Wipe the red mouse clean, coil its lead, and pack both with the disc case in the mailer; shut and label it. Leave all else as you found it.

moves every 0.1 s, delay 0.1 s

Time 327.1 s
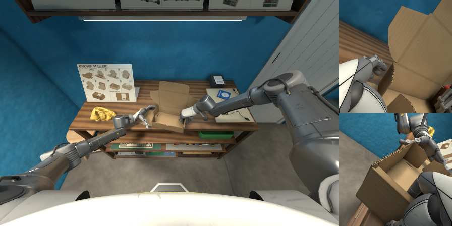C553 R528677362500600500400500508002t517542633i521562636m505560634r489558630e600566323 L472670369592533477476500403104t506539615i525358612m507358612r489357608e390621283 E500552

Rt496536481i494481491 L512498489500499500500
Rt496536481 L508499491500496498500
Rt496536481i496481491 L507500494499494497500
Rt496536481i496480491m499490495 L508500496499493496500
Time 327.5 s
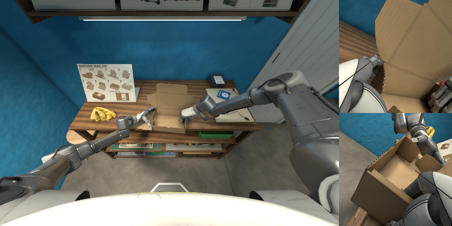C553 R528676362500600500400500508003t517541634i525561635m507561634r489560631e600566323 L478670366592532479478500402104t506539615i525357612m507358612r489357608e391623280 E500552

Rt496537481i496481492m499491496 L508499497499492495500
Rt496537481i495483492 L507499498
Rt496538480 Lt500498501i500504503m500503503r500504504
Rt496538480 L505499500501498499500t501494504i500507507m500507507r500507507
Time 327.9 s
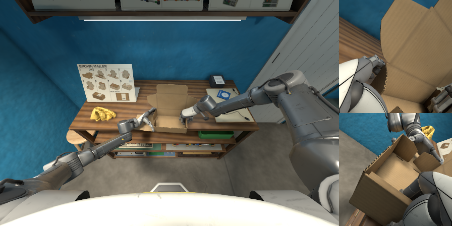C553 R529677363500600500400500508003t517540634i526559635m506560634r489560631e601566323 L479670365595527486486500401104t506540614i525357612m507358612r489357608e392627275 E500552

Rt496538480i498483492 L505499500t501492507i500510509m500509509r500510509
Rt496539480i499483492 Lt501490510i500508508m500511510r500511509
Rt495539480 Li500499498m500505504r500505504
Rt495539480 Lm500505504r500504504
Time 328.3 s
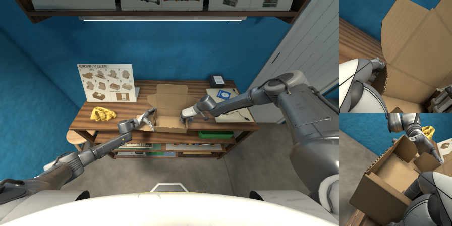C553 R529677363500600500400500508003t517539634i522558634m506559634r489559630e601566323 L479670366595527487486500401104t506538616i525363618m507367622r489367618e393627275 E500552

Rt495539480r500496498 Lt500493504i500506504m500501500r500504503
Rt495539480i499484493m500493497 L506499500t500492504i500508506m500504501
Rt494539480 Lt500492504r500502501
Rt494539480 Lt500489506i500504503
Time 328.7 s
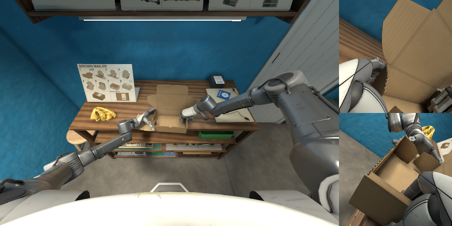C553 R529677363501600500400501508003t517539634i523558634m506559634r489559630e601566323 L479670366595527487486500401104t506536619i525364619m507369623r489371622e393627275 E500552

Rt494539480 L506499499t500488508
Rt494539480i499485493 Lt500487508m500501500r500501500
Rt494539480 Lt500487508i500503501
Rt494539480 L505500500t500487508i500502501
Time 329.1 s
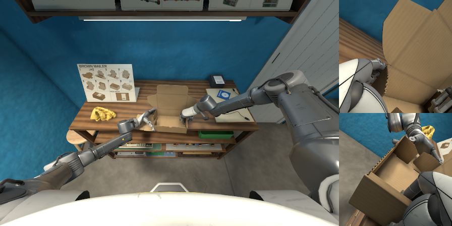C553 R529677363501600500400501508003t517539634i524558635m507559634r489559630e601566323 L479670366596527487486500401104t506537618i525365619m507370624r489372622e393627275 E500552

Rt494539480i498487494
Rt494539480 L505499500500498500500
Rt494539480
Rt494539480i497488495
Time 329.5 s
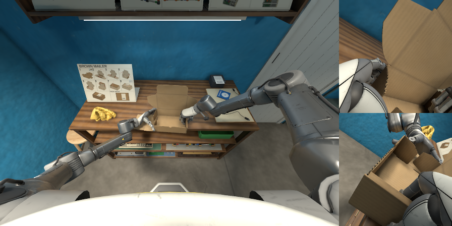C553 R529677363501600500400501509003t517539634i526558635m507559634r489559630e601566323 L479670366595527487486500401104t506537618i525365619m507370623r489372621e393627275 E500552

Rt494539480
Rt492533485i497492497m499496498r500497499 Lt500487509m500501501
Rt492525490i498496499m499498499r500498499 Lt500486509
R496498498503499501500t494521492i499497499m500499499
R497497499509499501500t494517494i500497499m500500499r500499499 Lt500487508m500502501
R498495500514499502500t495515495i500498499 L506499499
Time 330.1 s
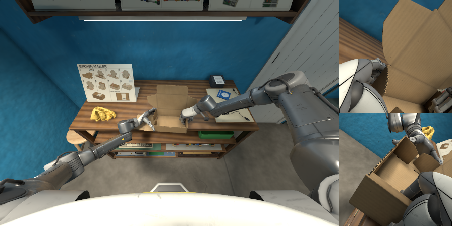C553 R529676363500600503400500508004t516538634i525559635m506559634r489559630e601566323 L479670366595527487486500401104t506537618i525365619m507370624r489372621e393627275 E500552

R499494500515499502500t496514496i500499500m500501501
R499494500516499502500t497514496i499500500m500500501r500501500 Lt500488507
R498494501516499502500t497513496 Lt500490506r500502501
R499494501516499502500t497514496r499501501 Lt500491505m500502501r500503502
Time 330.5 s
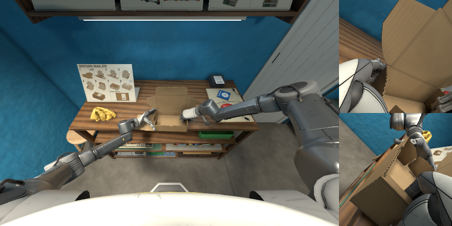C553 R529675365498597525400497506007t516536635i525559635m506560635r489560630e609571317 L480670366596527487487500401104t506534621i524366620m507370624r489371621e393627275 E500552

R499495501516499502500t498513496i500501500m500501500r499502501 Lt499492505m499503501
R499495501516499502500t498513497 Lt499492504r500504502
R499495502516498502500t498513497 Lt499493504r500505502
R500495502516498502500t498512497 Lt499494503m500504501
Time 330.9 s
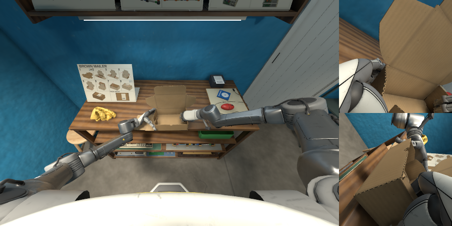C553 R529673367496589546400494504009t516535635i524560635m506561635r488562631e617580308 L480670366596527489488500401104t506532621i524365619m506370624r489371621e393627275 E500552

R500496502516499502500t498513496 Lt498494503i501502502
R500496502516499502500t498512496i500497499 Lt498495503
R500496502516499502500t498512497 Lt498496502
R501496502513499502500t498511497 Lt498496502
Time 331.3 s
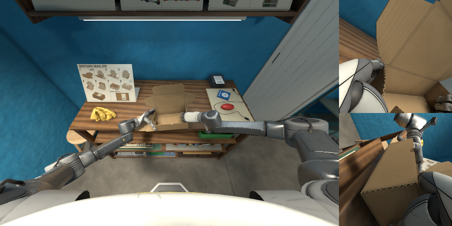C553 R530671369493576564400491500007t516537635i525559635m506561635r488563631e621593296 L480670366596527489488500401104t506531622i525365620m506371624r489372622e393628274 E500552

Rt498511497 Lt497496501
R499499499503500501500t498510497 Lt497496502i500504502m500501501r499502501
Rt498510497 Lt497496502
R499499499t498510497 Lt497497502
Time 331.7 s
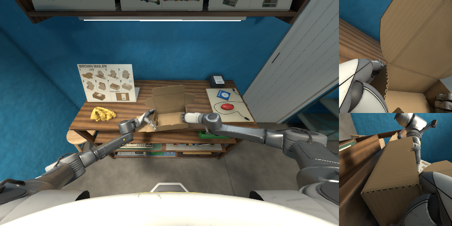C553 R530670370492571570401490499006t516537635i525558635m506562635r488564632e621601288 L480670366596527489488501401104t506531622i525369622m507372624r489373622e393628275 E500552

Rt498510497 Lt497496502
Rt498510497 Lt497496502m500502500r500503501
Rt498510497i500499500 Lt498496502m500502501
Rt498510497 Lt498496502i500501501
R499503498t498510497 Lt498496502r499502501
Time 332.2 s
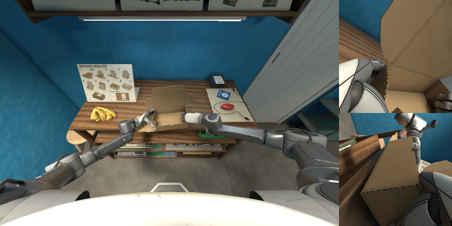C553 R530670370492571570401490499006t516537635i525559635m506562635r488564632e621602288 L480670366596527488488501401104t506531623i525370622m507372625r489373622e393628275 E500552

R499509496t498510497r501497499 Lt498496502
R499512495t498510497 Lt498496503i500502501
R499512495t498510497 Lt498495503r500502501
R499508496t498510497r500498499 Lt498494503
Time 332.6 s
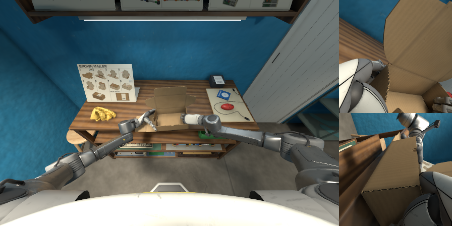C553 R530673369492570570401490499006t516537635i525559635m506562635r489563631e620605285 L480670366596527488488500401104t506532622i525371623m507372625r489373622e393628275 E500552

Rt498510497 Lt498496502m500502501
Rt498510497 Lt498495502
R499503497t498510497r499500500 Lt498496502
Rt498509497 Lt498495502
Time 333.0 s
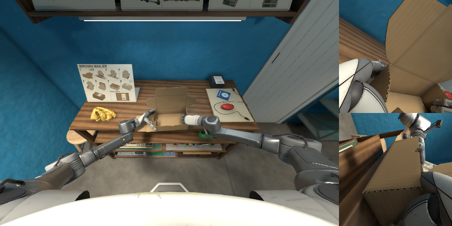C553 R530675369492571570401490499006t516537635i525558635m506561635r489562631e620607285 L480670366596527488487500401104t506531623i525371623m506372625r489373622e393627275 E500552

Rt499504499r501500500 Lt498496502
Rt500499500i500501500r501500500 Lt498496502
Rm500501500r501501500 Lt498496502i499502501m501503500
Ri500502500m500502500r500501500 Lt498496502
Rt500500499i500502500r500502500 Lt498495502m501502500
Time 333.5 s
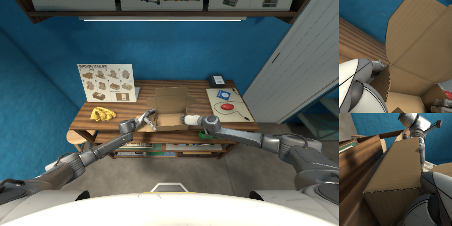C553 R530675369492571570401489499008t516535635i525558635m506561635r489563631e620607285 L480670366596527488487500401104t506531623i525371623m506372625r489372622e393627275 E500552

Rt500499499i500504500m500503500r500503500 Lt498495502
Rt499496499i500509500m500506500r500506500 Lt498495502m500502501
Ri500510501 Lt498496502i500501501
Rt500499500i500509501m500503501r499502500 Lt498497502
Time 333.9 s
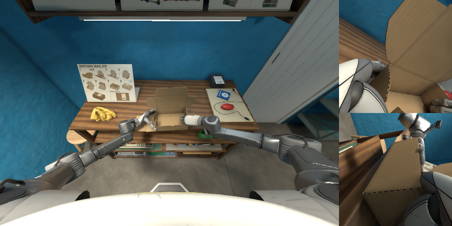C553 R530675369491571570401489498014t516533634i525563635m506565635r489566631e620607285 L480670366596527487487500401104t506529624i525371623m507371625r489372622e393627275 E500552

R500502498502501499500t500501500i500505501 Lt498497502
Lt498496502i500502501
Rt500501500 Lt498497501
R502499501502497499500t500501500i501500500 Lt498497501
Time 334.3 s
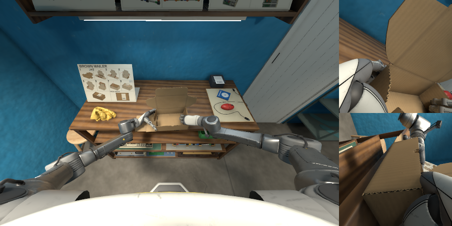C553 R530675369492571570401489499021t515532634i524571636m506569636r488569631e620607285 L480670366595527487486500401104t506529625i525370623m507372625r489372622e393627276 E500552

R504496505502492499500m500499499 Lt498496502
R504493509502490500500i500498500 Lt498496502
R503492510501491500500i500497500m500498499 Lt500493503m500501500r500499500
R501493512500494500500t501503499 Lt499494502i500501500
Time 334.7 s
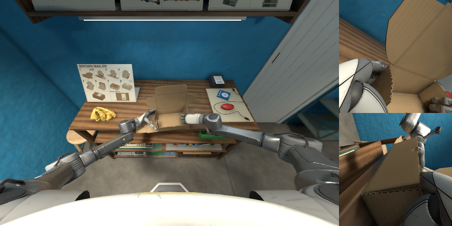C553 R530674371485570570401490489023t515531635i525571636m506569636r488568631e619606285 L480670366596527488487500401104t507526626i525372624m507374626r489375623e393627275 E500552

R500496515 Lt499494502i500502501r500499500
R499500512t501504499i499498499 Lt499495502i500503502m500501501
R499503507 Lt499495502i500503502m500502501r500501501
R500505502i500499500 Lt499494502i500504502
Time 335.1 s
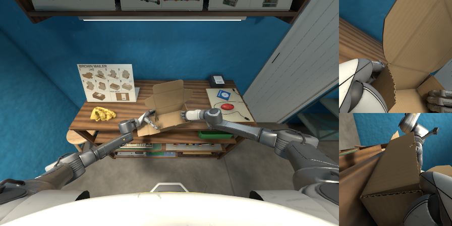C553 R530672376481570569402490484020t515532634i525569636m507569635r488569631e617606289 L480670366596527488488500401104t508520629i525374625m507374626r489373623e394628275 E500552

R501507499 Lt498494502m500502501r500501501
R500505499t501504499 Lt498494501i500503501m500502501r500502501
Lt498494501i500503501m500502501r500502501
Rt501504500 Lt498494501i500503502m500502501r500502501
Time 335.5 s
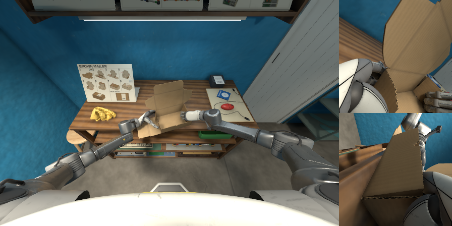C553 R530675377481570569402490484019t516532634i525568636m507568635r488569631e615608288 L480670366596527488488500401104t508513631i525377627m507377627r489374624e393628275 E500552

R500499499 Lt499510495i500500502m500499501r500500501
Rm500498500 Lt498514494i500495499m500495499r500497498
Li500494498
Rm500498499 Li500496498
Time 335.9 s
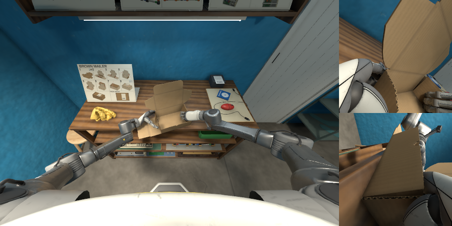C553 R530675377481570569402490484018t516533635i525568636m507569635r488569631e615608288 L480670366596527488488500401104t508518628i525377628m507376628r489375624e393628275 E500552

R500499498 Li500499499
Li500501500
Rt501503499
hold
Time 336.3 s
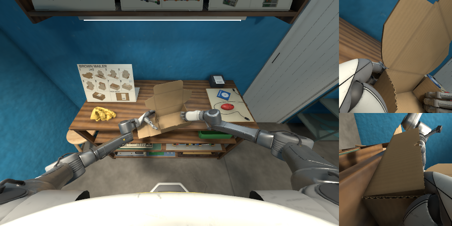C553 R531675377482570569402490484018t516533634i525568636m507568635r488569631e616608288 L480670366596527488488500401104t507523626i525373626m507373627r489373622e393628275 E500552

hold
hold
hold
R499498500
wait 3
R501499499501498500500t500504499i499497499r500497500 L501499497500498500500t499505499i500497498m500497498r500497498
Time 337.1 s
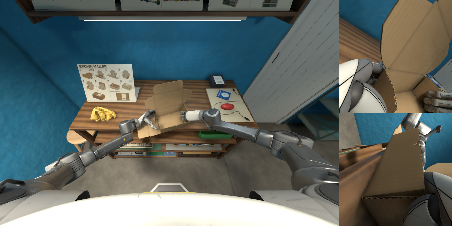C553 R530675377482570569402490484018t516533634i525568636m507568635r488569631e615608289 L480670366596527488488500401104t507523626i525373626m507373627r489373622e393628275 E500552

R501499499501496500500t501509497i499494498m500498499r500494500 L503499496500497500500t499508496i500494495m500494495r500494495
R501499499500495500500t501514496i499492498m500496499 L504499495500497500500t499509493i500491492m500491492r500492493
R501499500500494500500t501516495r500498499 L504499495500497500500t499511490i500489490m500490490r500490491
R502499500500494500500t501517495i499495498m500497499r500496499 L503499495500496500500t499508492i500490490m499490490r500490490
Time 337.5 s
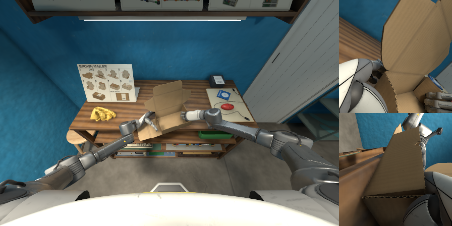C553 R531675377478570568403490478013t516535634i524564635m507566635r488566632e615608289 L482670365596527492492500400104t506532621i525366620m507366620r489366617e394629272 E500552

R502499500500495500500t501513496i500497499 L503499495500496500500
R501499500500495500500t500508498r500496499 L504499493500493500500
R501499500500494500500t499505499i500499500 L503500492500490500500m500499499
R502498500500494500500t499503499i500501500r500498499 L503499493501489500500
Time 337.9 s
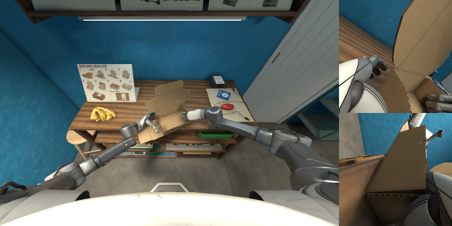C553 R531675378472570566405491470008t517539633i525562634m507565634r488565632e615607290 L483670363596527501501500400104t506539615i525358612m506357612r489357608e395632266 E500552

R501498500500495501500t499502500i500502501m500501501 L504498495500488499500
R501499500500495501500t499501499i500503501 L506499497500488499500
R501499500500495500500t499501500i500501501m500502501r500498499 L509499498500488500500
R501499500t500502499r500499500 L510499499500488500500
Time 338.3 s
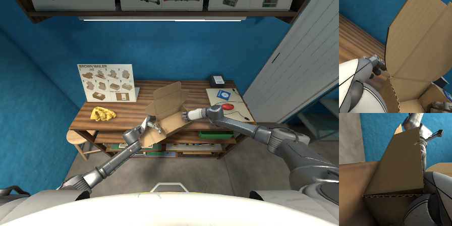C553 R531675378467570564408490462013t516535634i524565635m507566635r488566632e613607292 L485670363595527517518500402104t506539615i525358611m506357612r489357608e402639255 E500552

L509499500500489500500
Rt500502499i500501500 L506499500500493500500
hold
hold
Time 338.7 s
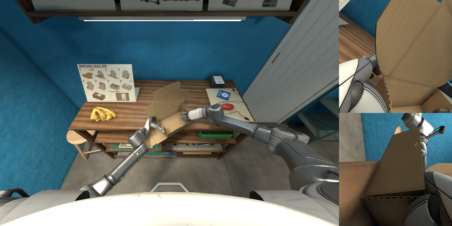C553 R531675378466570563408490461016t516534634i525565635m507567635r488567632e613607293 L488670363592527529530499405104t506539615i525358611m506357612r489357608e413644247 E500552

Rt500504500i500499500 Li500501502m500502502r500501502
Rt501506499i500498500m500499500r500498499 Lt500497502i500505505m500505505r500505506
Rt501507498i500497499 Lt501493505i500508508m500508508r500508508
Rt501506498i500498499 Lt501491509i500510510m500510510r500510510
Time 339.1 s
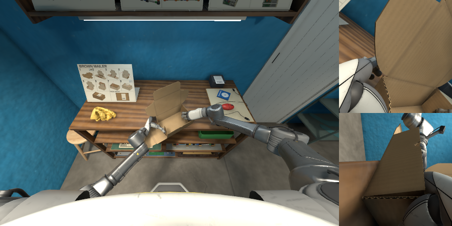C553 R531675378466570563408490461015t516534635i525565636m507567635r488567632e613607293 L488670363592527529530499405104t506538615i525361615m506360615r489360612e414644247 E500552

Rt500504499i500500499 Lt501487510i500511510m500511510r500511509
Rt500503500i500501500r500499500 Lt500493506i500503501m500503501r500505504
Rm500501500 Lt499493504i500504501m500503500r500505503
Lt499495503i500503501m500502500
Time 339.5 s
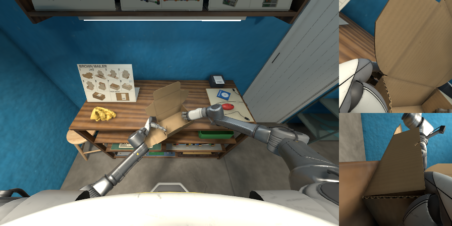C553 R531675378466570563408490461015t516534635i525565635m507566635r488567632e613607293 L488670363592527529530499405104t507527625i525371623m506370624r489371621e414644247 E500552

Rt500503499 Lt499494503
Lt499494502i500503502
Rt500502499 Lt499495502i500502501m500501501
Lt499495502i500503501m500502501
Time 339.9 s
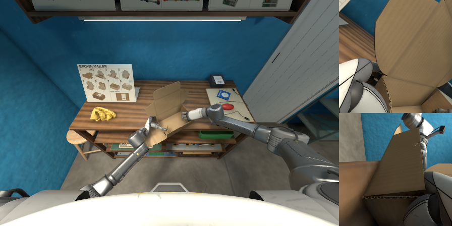C553 R531675378466570563408490461016t516534635i525565635m507567635r488567632e613607293 L488670363592527529530499405104t507521628i525374625m506373625r489373622e414644247 E500552

Lt499494502i500504502m500503501
Rt500504499i500499500m500499500r500498499 Lt498494502
Rt501506499i500498500 Lt498494502i500503502m500502501
Lt498494501i500503501m500502501
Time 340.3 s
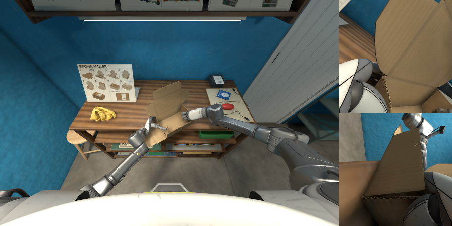C553 R531675378466570563408490461016t516534635i525565635m507567635r488567632e613607293 L488670363592527529530499405104t508515631i524378627m506375626r489373622e414644247 E500552

Lt498494501
Rt500504499 Lt498494501i500502501
Rt500503499i500500499r500499500 Lt499512494i500495499m500499501r500502502
Lt498518492i500492498m500496500r500499500
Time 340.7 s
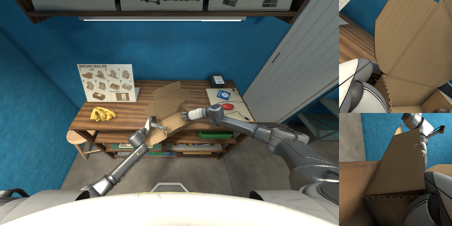C553 R531675378466570563408490461014t516534635i525564635m507566635r488566632e613607293 L488670363592527529530499405104t509510632i524381628m506377627r489373622e414644247 E500552

Rt500502499i500501500 Lt498519491r500499500
Lt499507497
Rt500503499r500498499 Lt500504497
Rt500505499i500498500
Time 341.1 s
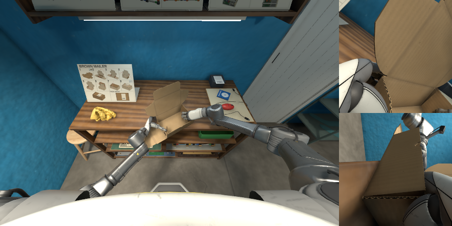C553 R531675378466570563408490461016t516534634i525565635m507567635r488567632e613607293 L488670363592527529530499405104t507526626i524373626m506373627r489372623e414644247 E500552

Rt501507499 L499499500
hold
Rt500505499
Rt500503499r500499500
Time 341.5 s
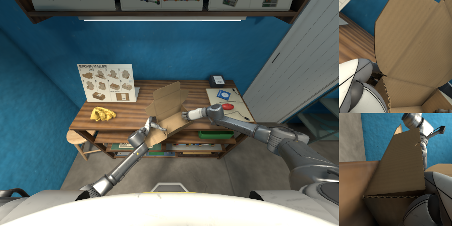C553 R531675378466570563408490461014t516535634i525564635m507567635r488566632e613607293 L488670364592527529530499405104t507524626i524373626m506373627r489372623e414644247 E500552

Ri499500500
Ri500501500 L500500500
Rt500502500
Lt499505498
hold
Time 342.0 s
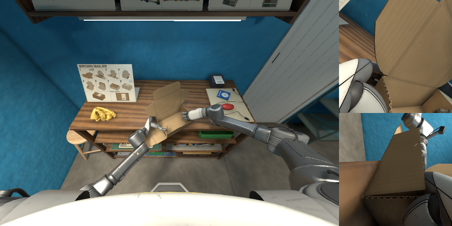C553 R531675378466570563408490461015t516534635i525565635m507567635r488567632e613607293 L488670364592527529530499405104t507524626i524373626m506373627r489372623e414644247 E500552

hold
Rt500502499m500501500
Lt500501499
hold
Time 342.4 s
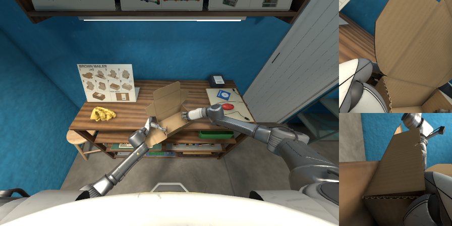C553 R531675378466570563408490461016t516534635i525565635m507567635r488567632e613607293 L488670364592527529530499405104t507526625i524373626m506373627r489372623e414644247 E500552

L499498499
Rt500503500m500499500
Rt500504499i500499500
Rt501505499 Lt500502498
Rt500504499
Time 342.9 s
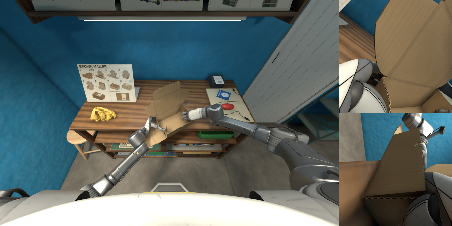C553 R531675378466570563408490461016t516534635i525566635m507567635r488567632e613607293 L488670364592527529530499405104t507525626i524373626m506373627r489372623e414644247 E500552

Rt500503499
hold
L498498499t499505498
Rt500502500 L485496495t499511496i500497497m500497497r500497497
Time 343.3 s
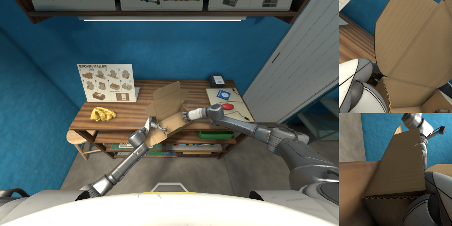C553 R531675378466570563408490461015t516534634i525565635m507567635r488567632e613607293 L487670364592527529530499405104t507522627i524373626m506373627r489372623e414644247 E500552

L470493489t499511494i500493494m500493494r500493494
L461491486t499510492i500490491m500490491r500493493
Ri500501500 L461490487t499508492i500489490m500489490r500492493
L467489492500505504500t500506494i500491491m500490491r500492492
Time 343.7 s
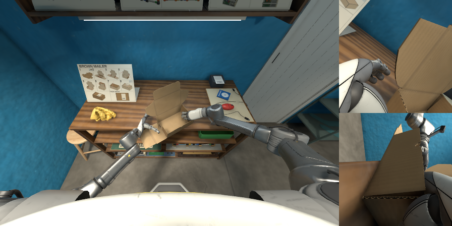C553 R531675378466570563408490461016t516534635i525565635m507567635r488567632e613607293 L475667360592527529530499405104t506535619i525365619m506365619r489366616e404641243 E500552

L473487498500511508500r500492493
R499500497500504500500 L476486502499514510500
R498500495500508500500i500499500 L476486503499514511500
R498499492500511500500 L476485501499514511500
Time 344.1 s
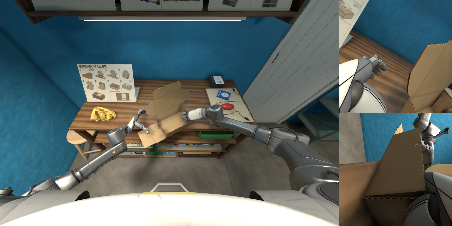C553 R531676377468570564407490465016t516534635i525566635m507567636r488567632e613607292 L464662359591538515516501401104t506539615i525358612m506357612r489357609e383629250 E500552

R498498491500512500500 L477485501499514511500
R498498491500511500500 L477485501499514512500
R498499492500511501500 L478485502499513512500
R498499491501511501500 L485490501499509507500
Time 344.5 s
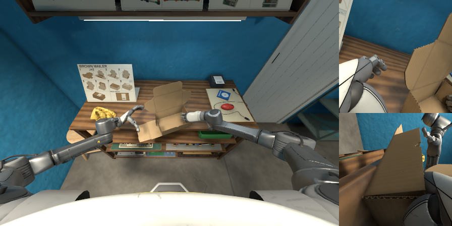C553 R531675375479570568402490480016t516534635i525566636m507567636r488567632e617607288 L454657359585553497496501400104t506539615i525358612m506357612r489357609e365607265 E500552

R498499489501512500500 L494495500
R497499486500512500500
R496498484500511500500
R496499483500511500500 L501499499500500501500
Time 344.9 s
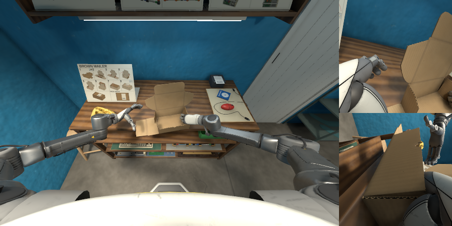C553 R530675370491570571401490498016t516534635i525565636m507567636r488567632e619608285 L451656359583556492490500400104t506539615i525358612m506357612r489357608e361597271 E500552

R496499484501511500500
R498499489501507500500
R499499495
hold
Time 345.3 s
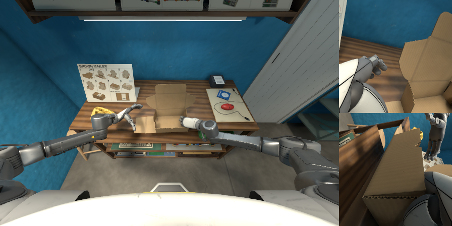C553 R529675365500570572401490510016t516534635i525566636m507567636r488567632e620608283 L451656359582557492490500400104t506539615i525358612m506357612r489357608e361597271 E500552

hold
hold
L500499499
L504507502500500497500e509515500
L511522509500500492500e525537499
